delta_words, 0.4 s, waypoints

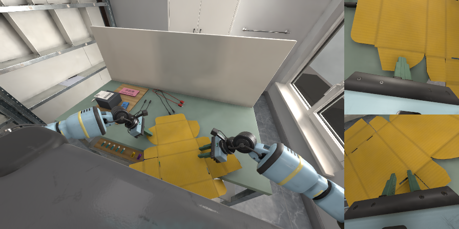R 146 544 267, -63 76 17, 28 3 96, 30. L -127 552 384, 55 83 6, 11 1 -99, 0. Base. Camera 1424, 0 71 70, 100 0 0

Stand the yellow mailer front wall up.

R right 29 up 13 near 5 tipnear 1 cw 13 tipright 2 close 20 L down 2 near 1 tipaway 0 open 1 B500500500
